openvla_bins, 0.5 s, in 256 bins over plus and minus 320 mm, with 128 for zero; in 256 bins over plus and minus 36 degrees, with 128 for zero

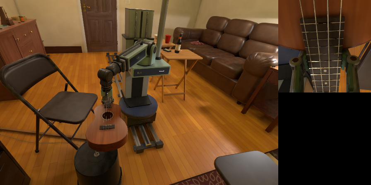R -217 83 934, -6 83 55, -98 4 -17, 44. Base. Camera 1165, 7 -83 -55

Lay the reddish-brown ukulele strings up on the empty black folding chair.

85 105 158 126 165 151 91 128 128 128
